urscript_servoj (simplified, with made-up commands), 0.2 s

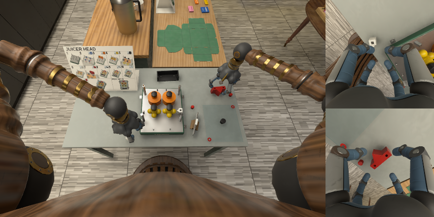R joints 62 69 -104 93 68 -78 30, 660 -388 89, 0 0 -100, 99 11 0, 104, tips 0 -62 179, 61 0 179, 0 62 179, -62 0 179. L joints 42 90 -138 143 48 -63 -53, 338 173 124, 0 0 -100, 97 26 0, 47, tips 0 34 179, 34 0 179, 0 -33 179, -34 0 179. Torso joints 468. Base. Head 0 64. Camera 99 -1 891, 44 0 -90, 0 -100 0
right: servoj([1.0889, 1.2072, -1.8188, 1.6226, 1.1844, -1.3551, 0.5160])
right: rq_move(120)
right: set_thumb([0.000, -0.062, 0.179])
right: set_index([0.061, 0.000, 0.179])
right: set_middle([0.000, 0.062, 0.179])
right: set_ring([-0.062, 0.000, 0.179])
left: servoj([0.7291, 1.5785, -2.4026, 2.4974, 0.8450, -1.1030, -0.9317])
left: rq_move(193)
left: set_thumb([0.000, 0.034, 0.179])
left: set_index([0.034, 0.000, 0.179])
left: set_middle([0.000, -0.033, 0.179])
left: set_ring([-0.034, 0.000, 0.179])
set_torso([0.468])
set_base([0.000, 0.000, 0.0000])
set_head([0.0013, 1.1160])

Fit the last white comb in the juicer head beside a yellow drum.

right: servoj([1.0884, 1.2072, -1.8189, 1.6215, 1.1846, -1.3553, 0.5155])
right: set_thumb([0.000, -0.061, 0.179])
right: set_index([0.062, 0.000, 0.179])
left: servoj([0.7994, 1.5352, -2.4718, 2.4810, 0.7615, -1.1004, -0.8866])
left: set_thumb([0.000, 0.033, 0.179])
left: set_middle([0.000, -0.034, 0.179])
set_base([0.000, 0.000, -0.0002])
